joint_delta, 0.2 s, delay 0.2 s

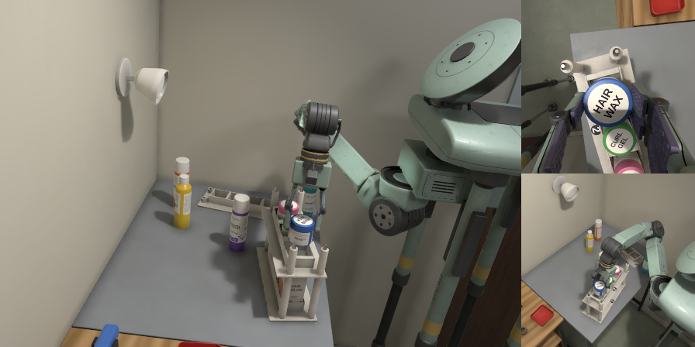R joints 51 109 -50 128 -50 95 6, 489 147 244, 2 20 -98, 99 -11 0, 56. Torso joints 602. Base. Camera 615 1084 800, -1 -90 -43, -99 -4 11

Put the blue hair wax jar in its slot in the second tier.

R501493491511493491502498 B500500500
